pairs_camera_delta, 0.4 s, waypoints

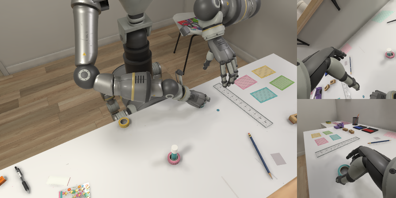R 228 -4 926, 34 12 93, 89 29 -36, 42, tips 13 2 104, 13 76 106, 5 37 62, -8 34 55, -18 33 50. L 210 -75 660, 6 70 71, -47 -61 64, 81, tips 13 10 103, 18 -89 104, 3 -90 105, -11 -90 102, -24 -88 86. Camera 711, -6 -70 -71

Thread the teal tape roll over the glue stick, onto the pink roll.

R: position x=+1 y=+23 z=+22 grip=-1 thumb thumb_x=+0 thumb_y=+0 thumb_z=+0 index index_x=+0 index_y=+0 index_z=-1 middle middle_x=+0 middle_y=+0 middle_z=+0 ring ring_x=+0 ring_y=+0 ring_z=+0 little little_x=+0 little_y=+0 little_z=-1 | L: position x=+0 y=+0 z=+0
